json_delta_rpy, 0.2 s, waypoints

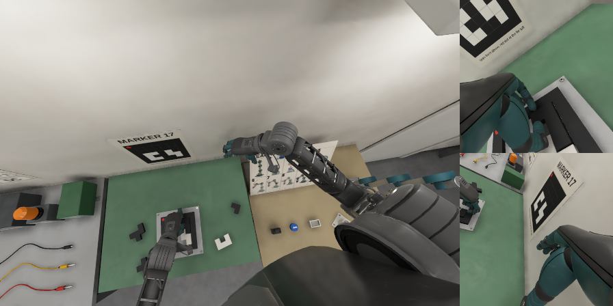R 362 -188 227, 0 0 -100, 76 65 0, 96, tips 15 -12 123, 21 106 124, 4 106 125, -13 107 122. L 317 158 12, 0 -2 -100, -91 42 0, 12, tips 18 -28 107, 18 -66 109, 6 -45 64, -10 -42 57. Base. Head -34 69. Camera 206 -32 840, 30 -20 -93, -56 -83 0

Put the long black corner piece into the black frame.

{"right": {"position": {"x": -0.1, "y": 0.0, "z": -0.2}}, "left": {"position": {"x": 0.0, "y": -0.1, "z": 6.2}, "thumb": {"thumb_x": 0.0, "thumb_y": 0.9, "thumb_z": -0.6}, "index": {"index_x": 0.1, "index_y": 0.4, "index_z": -0.2}, "middle": {"middle_x": 0.0, "middle_y": 0.5, "middle_z": 1.5}, "ring": {"ring_x": 0.0, "ring_y": 0.4, "ring_z": 0.2}}}
